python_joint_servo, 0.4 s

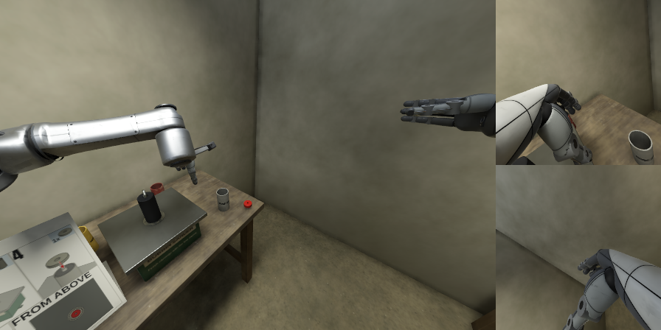R joints 21 65 45 117 -105 80 -79, 507 -415 1229, 67 73 -11, 72 -68 -13, 104, tips 9 -10 133, 25 112 135, 7 113 135, -11 113 131. L joints 91 58 -71 107 -129 91 -76, 675 162 977, 32 -7 -95, -81 -55 -23, 75, tips 11 -5 134, 25 -96 135, 6 -97 135, -11 -97 131. Torso joints 579. Base. Camera 145 -9 1304, 87 -7 -50, -8 -100 0
right.servo_j([0.370, 1.140, 0.794, 2.042, -1.824, 1.400, -1.387])
right.gripper.move(0.104)
right.move_thumb(0.009, -0.010, 0.133)
right.move_index(0.025, 0.112, 0.135)
right.move_middle(0.007, 0.113, 0.135)
right.move_ring(-0.011, 0.113, 0.131)
left.servo_j([1.589, 1.011, -1.234, 1.871, -2.245, 1.590, -1.319])
left.gripper.move(0.075)
left.move_thumb(0.011, -0.005, 0.134)
left.move_index(0.025, -0.096, 0.135)
left.move_middle(0.006, -0.097, 0.135)
left.move_ring(-0.011, -0.097, 0.131)
torso.move(0.579)
base.move(0.000, 0.000, 0.000)

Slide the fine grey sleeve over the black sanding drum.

left.servo_j([1.571, 0.819, -1.283, 1.680, -2.357, 1.440, -1.425])
left.gripper.move(0.076)
left.move_index(0.025, -0.097, 0.135)
left.move_ring(-0.011, -0.098, 0.131)
